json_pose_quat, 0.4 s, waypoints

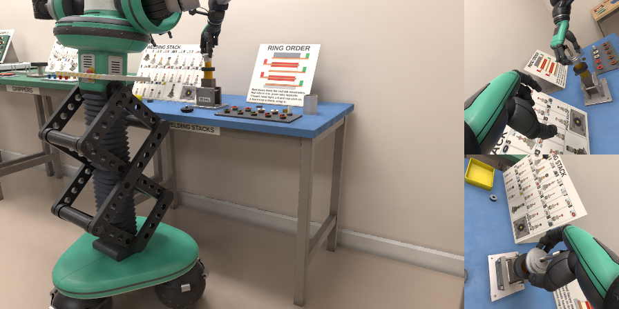R 470 -46 979, 0 0 -100, 51 86 0, 46, tips 15 15 125, 24 76 126, 6 76 125, -10 43 56, -22 42 51. L 454 216 1040, 21 -37 -91, -46 78 -43, 47, tips 15 -4 125, 15 -90 125, 7 -43 74, -10 -40 66, -22 -39 60. Base. Camera -790 -1147 1049, 76 58 -30, 61 -79 -1
{"right": {"position": [0.470, -0.046, 0.979], "rotation": [0.002, -0.266, -0.964, 0.001], "gripper": 0.046, "thumb": [0.015, 0.015, 0.125], "index": [0.024, 0.076, 0.126], "middle": [0.006, 0.076, 0.125], "ring": [-0.010, 0.043, 0.056], "little": [-0.022, 0.042, 0.051]}, "left": {"position": [0.454, 0.216, 1.040], "rotation": [0.052, -0.253, 0.943, -0.211], "gripper": 0.047, "thumb": [0.015, -0.004, 0.125], "index": [0.015, -0.090, 0.125], "middle": [0.007, -0.043, 0.074], "ring": [-0.010, -0.040, 0.066], "little": [-0.022, -0.039, 0.060]}, "base": [0.000, 0.000, 0.000]}

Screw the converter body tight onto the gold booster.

{"right": {"position": [0.471, -0.045, 0.978], "rotation": [0.002, -0.588, -0.809, 0.002], "gripper": 0.031, "thumb": [0.019, 0.046, 0.117], "index": [0.023, 0.061, 0.123], "middle": [0.006, 0.063, 0.121]}, "left": {"position": [0.455, 0.217, 1.040], "gripper": 0.048, "thumb": [0.015, -0.004, 0.124], "little": [-0.021, -0.039, 0.059]}}
